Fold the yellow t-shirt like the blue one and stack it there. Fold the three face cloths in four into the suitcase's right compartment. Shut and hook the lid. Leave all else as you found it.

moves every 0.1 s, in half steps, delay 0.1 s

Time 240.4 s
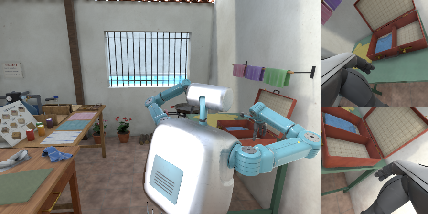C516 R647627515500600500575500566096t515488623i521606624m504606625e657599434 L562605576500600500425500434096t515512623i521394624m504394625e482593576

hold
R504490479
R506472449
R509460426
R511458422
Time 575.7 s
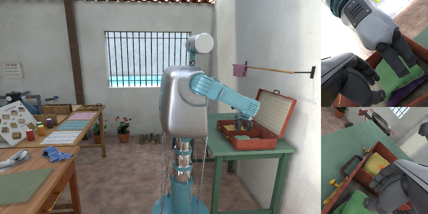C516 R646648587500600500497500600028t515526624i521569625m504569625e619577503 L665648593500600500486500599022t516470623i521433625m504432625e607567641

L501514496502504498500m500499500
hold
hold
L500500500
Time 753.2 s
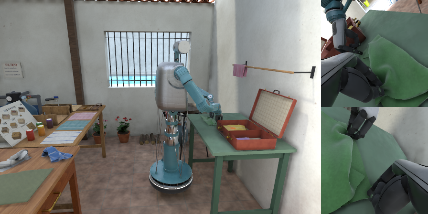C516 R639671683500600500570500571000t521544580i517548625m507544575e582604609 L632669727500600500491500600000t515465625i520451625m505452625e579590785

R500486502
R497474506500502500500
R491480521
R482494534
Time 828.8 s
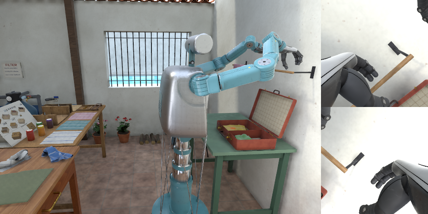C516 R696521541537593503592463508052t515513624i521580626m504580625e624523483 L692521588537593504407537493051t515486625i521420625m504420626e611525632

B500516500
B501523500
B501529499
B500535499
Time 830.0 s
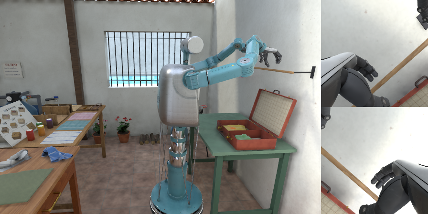C516 R693521589537593503593463508052t515513624i521580626m504580625e620523532 L689521637537593503407537493051t515486625i521420625m504420626e608525681

B502569499
L500500500 B501571499
B501572499
B501572499
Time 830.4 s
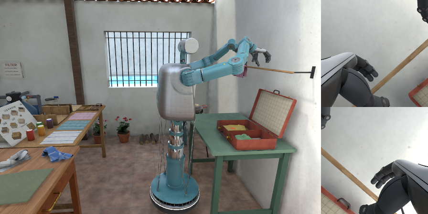C516 R691521620537593503593463507052t515513624i521580626m504580625e617523563 L687521667537593503407537494051t515486625i521420625m504420626e606525711

B501571499
B501570498
B502568498
B502565499
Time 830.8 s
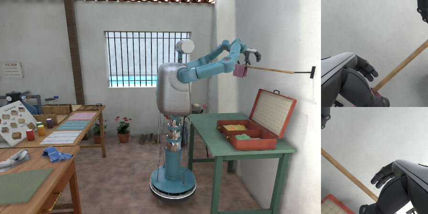C516 R689521651537593502593463507052t515513624i521580626m504580625e615523594 L685521698537593503407537494051t515486625i521420625m504420626e604525743

B501562500
B501559499
B501556499
B501551499
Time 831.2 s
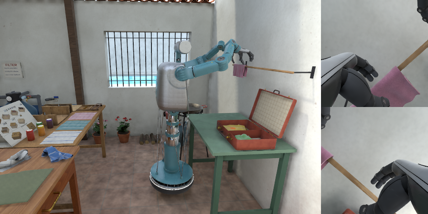C516 R687521678537593502593463507052t515513624i521580626m504580625e613523622 L683521726537593503407537494051t515486625i521420625m504420626e603525770

B500546499
B500540500
B501535500
B501529499
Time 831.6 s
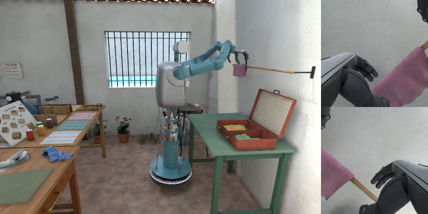C516 R686521699537593502593463507052t515513624i521580626m504580625e612523642 L682521746537593503407537494051t515486625i521420625m504420626e602525791

B500523499
B500516500
B500509500
hold
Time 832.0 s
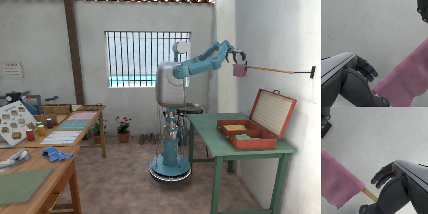C516 R685521709537593502593463506052t515513624i521580626m504580625e611523653 L681521757537593503407537495051t515486625i521420625m504420626e601525801

hold
hold
hold
hold
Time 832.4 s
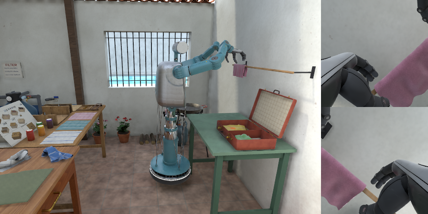C516 R685521709537593502593463506052t515513624i521580626m504580625e611523653 L681521757537593503407537495051t515486625i521420625m504420626e601525802

hold
hold
R502498502 L502498502
R510492517500498500500 L509492521500498500500
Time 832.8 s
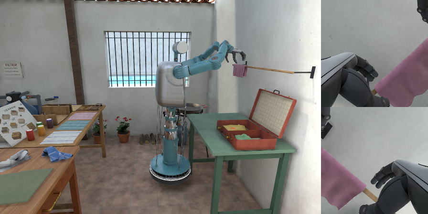C516 R685521709537593502593463506052t515513624i521580626m504580625e611523653 L681521757537593503407537495051t515486625i521420625m504420626e601525802

R520484532 L517484536498496498500
R515488526500498498500 L514488531498496498500
R505494511 L506496513
hold
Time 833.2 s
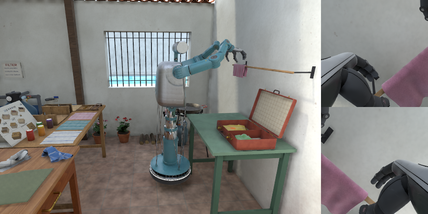C516 R688519714537593502592462508052t515513624i521580626m504580625e611521659 L684519763537593503408537492051t515486625i521420625m504420626e601524803

R500500496502500500500
hold
hold
R500500502
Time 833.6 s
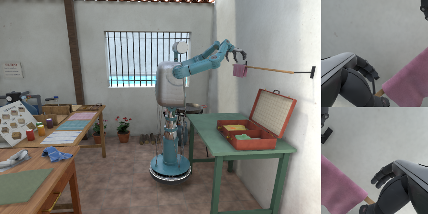C516 R688519714538593503592462507052t515513624i521580626m504580625e611521659 L684519762538593503408538492051t515486625i521420625m504420626e601524803

R500500502
hold
hold
hold
R514504502 L514504500
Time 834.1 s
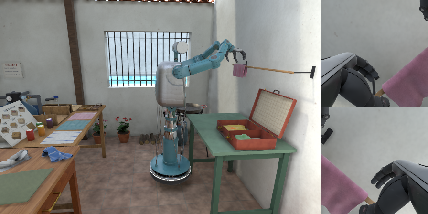C516 R688519714538593503592462507052t515513624i521580626m504580625e611521659 L684519762538593503408538492051t515486625i521420625m504420626e601524803

R527508503 L526508501
R535512504 L534512500
R533512504 L534512500
R533510504500500500500 L532512500
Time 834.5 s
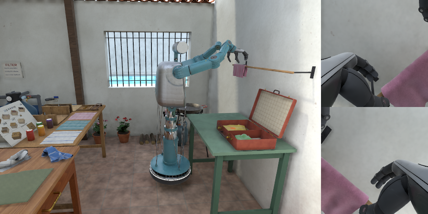C516 R693521715537593503592463507052t515513624i521580626m504580625e611521662 L690521762537593503408537492051t515486625i521420625m504420626e602524800

R531512504 L530514498
R525524503 L524526501500500500500
R516538502 L516538502
R512544501 L512544503
